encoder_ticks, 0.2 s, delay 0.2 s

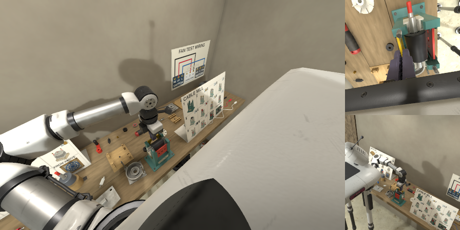R joints -33 102 80 131 75 90 -9, 532 -197 157, 1 1 -100, -100 0 -1, 3. Torso joints 662. Base. Camera 232 -54 607, 54 -48 -69, -66 -75 0
1673,3203,2955,3538,2901,3077,1943,3,662,0,0,2048

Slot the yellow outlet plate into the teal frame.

1675,3191,2965,3542,2916,3077,1939,18,662,0,0,2048
